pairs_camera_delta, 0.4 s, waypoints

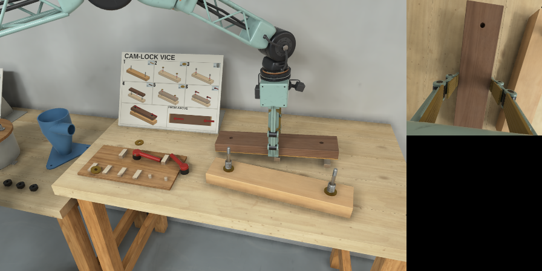R 244 23 1073, 11 84 53, -27 54 -80, 89. Camera 1490, -4 -84 -55

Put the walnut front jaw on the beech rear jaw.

position x=-9 y=-43 z=-80 rotation rx=+0.7 ry=+0.9 rz=+2.2 grip=-10
